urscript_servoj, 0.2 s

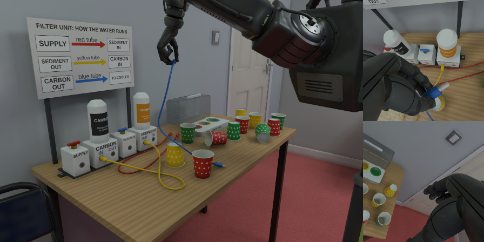R joints 24 136 2 103 133 -69 11, 380 -378 573, 0 0 -100, 100 0 0, 81, tips 13 -10 103, 18 89 104, 3 90 105, -11 90 102, -24 88 86. L joints 139 55 -129 106 101 -79 107, 503 263 379, -3 -46 -89, -50 -77 41, 9, tips 12 -29 105, 19 -50 106, 6 -51 106, -8 -36 47, -18 -35 43. Torso joints 728. Base. Camera -306 743 418, 81 -52 -27, -54 -84 1
servoj([0.4153, 2.3651, 0.0369, 1.7987, 2.3130, -1.2080, 0.1987]) # right
rq_move(0) # right
set_thumb([0.013, -0.010, 0.103]) # right
set_index([0.018, 0.089, 0.104]) # right
set_middle([0.003, 0.090, 0.105]) # right
set_ring([-0.011, 0.090, 0.102]) # right
set_little([-0.024, 0.088, 0.086]) # right
servoj([2.4320, 0.9523, -2.2471, 1.8481, 1.7711, -1.3803, 1.8614]) # left
rq_move(228) # left
set_thumb([0.012, -0.029, 0.105]) # left
set_index([0.019, -0.050, 0.106]) # left
set_middle([0.006, -0.051, 0.106]) # left
set_ring([-0.008, -0.036, 0.047]) # left
set_little([-0.018, -0.035, 0.043]) # left
set_torso([0.728])
set_base([0.000, 0.000, 0.0000])

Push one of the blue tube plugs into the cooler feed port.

servoj([2.3945, 1.0211, -2.2885, 1.8352, 1.7288, -1.3589, 1.9462]) # left
rq_move(255) # left
set_thumb([0.016, -0.054, 0.095]) # left
set_index([0.017, -0.037, 0.101]) # left
set_middle([0.005, -0.040, 0.100]) # left
set_ring([-0.009, -0.035, 0.048]) # left
set_little([-0.018, -0.034, 0.044]) # left
